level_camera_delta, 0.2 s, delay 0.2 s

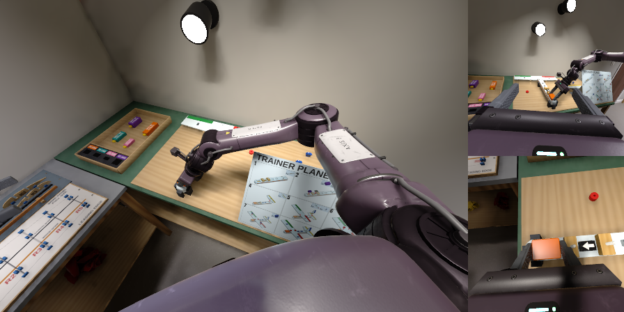R -212 577 352, -51 84 18, 34 0 94, 55. L -508 331 155, 66 7 75, 75 -11 -65, 110. Base. Head -20 50. Camera 658, 0 77 64, 100 0 0

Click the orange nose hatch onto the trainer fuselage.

R501507499500500500480 L500500500 B500500500
